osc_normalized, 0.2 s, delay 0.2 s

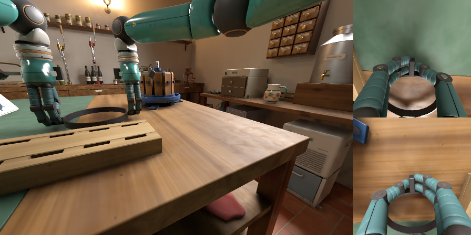R 638 -103 30, 0 0 -100, -100 -2 0, 6, tips 0 -12 145, 12 11 146, -12 11 146. L 635 107 29, 0 0 -100, 100 2 0, 6, tips 0 12 145, 12 -12 147, -12 -12 146. Base. Head -27 17. Camera 183 -42 136, 85 -43 -30, -45 -89 0

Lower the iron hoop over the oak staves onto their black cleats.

[-0.085, 0.075, 0.238, -0.012, 0.005, 0.162, 1.00, 0.000, 0.000, 0.000, 0.000, 0.000, 0.000, 0.000, 0.000, 0.000, -0.214, 0.062, 0.233, 0.002, -0.003, 0.159, 1.00, 0.000, 0.000, 0.000, 0.000, 0.000, 0.000, 0.000, 0.000, 0.000, 0.000, 0.000, 0.000, 0.000, 0.000]
